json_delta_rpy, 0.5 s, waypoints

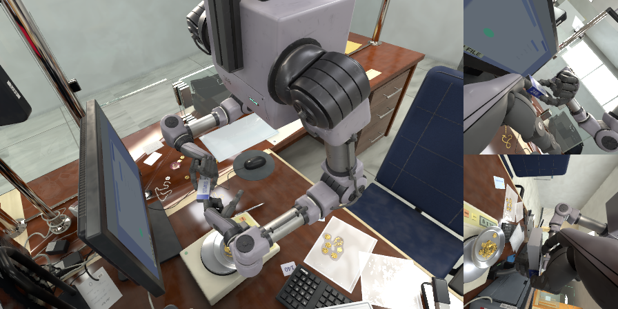R 220 -34 303, 45 72 -53, -81 58 11, 19, tips 14 23 124, 22 69 126, 5 45 63, -12 43 56, -28 40 51. L 181 4 284, -63 -77 2, -77 63 -1, 66, tips 15 12 123, 25 -95 127, 5 -43 74, -11 -40 66, -27 -37 60. Base. Camera 361 498 955, -30 -65 -70, -86 50 -9

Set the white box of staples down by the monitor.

{"right": {"position": {"x": 0.3, "y": 0.7, "z": 0.1}, "grip": 0.05, "thumb": {"thumb_x": 2.2, "thumb_y": 14.4, "thumb_z": -2.9}, "index": {"index_x": -1.0, "index_y": -14.3, "index_z": -4.4}, "middle": {"middle_x": 0.0, "middle_y": 0.0, "middle_z": -0.1}, "ring": {"ring_x": 0.1, "ring_y": 0.1, "ring_z": 0.0}, "little": {"little_x": 0.3, "little_y": -0.3, "little_z": 0.0}}, "left": {"position": {"x": -0.6, "y": -0.5, "z": -0.1}, "rotation": {"roll": 0.1, "pitch": 0.0, "yaw": -0.3}, "thumb": {"thumb_x": 0.0, "thumb_y": -0.3, "thumb_z": 0.1}, "index": {"index_x": -0.1, "index_y": 0.6, "index_z": 0.1}, "middle": {"middle_x": 0.0, "middle_y": 0.0, "middle_z": -0.1}, "ring": {"ring_x": 0.1, "ring_y": 0.0, "ring_z": -0.1}, "little": {"little_x": 0.3, "little_y": -0.1, "little_z": -0.1}}, "base": {"forward": -0.1, "left": 0.0, "turn_left": 0.0}}
